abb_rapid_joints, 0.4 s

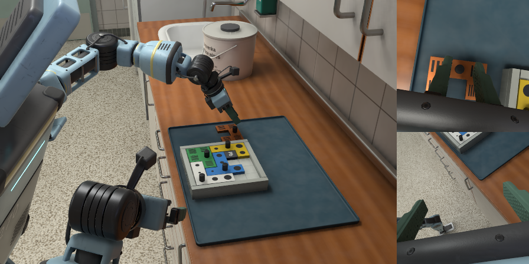R joints 83 37 -25 124 -83 89 -1, 416 -100 257, 13 77 -63, 98 -20 -4, 110. L joints 130 76 -115 89 -101 52 30, 577 557 71, 53 11 -84, 21 -98 1, 31. Torso joints 436. Base. Camera 548 -697 785, -6 85 -52, 100 7 -1
T_ROB_R: MoveAbsJ [83.0,36.5,-25.3,123.6,-82.7,89.3,-1.2], vmax, fine, tool0;
T_ROB_R: g_MoveTo 110.0;
T_ROB_L: MoveAbsJ [130.5,75.7,-114.9,88.7,-101.1,52.1,30.0], vmax, fine, tool0;
T_ROB_L: g_MoveTo 30.8;
Set_torso [436.4];
Set_base [0.0,0.0,0.0];

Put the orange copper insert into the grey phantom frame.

T_ROB_L: MoveAbsJ [127.2,75.7,-115.6,88.9,-103.4,48.1,32.1], vmax, fine, tool0;
Set_base [0.0,0.1,0.0];
